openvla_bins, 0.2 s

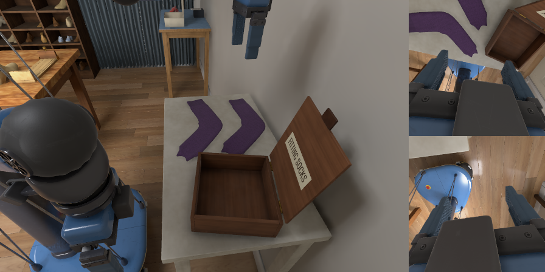R -148 169 346, -1 75 66, 21 65 -73, 94. L 100 -228 523, -1 75 66, 20 65 -73, 94. Base. Camera 539, 1 -75 -66

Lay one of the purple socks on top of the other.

128 128 128 128 128 128 255 128 128 128 128 128 128 255 153 143 118
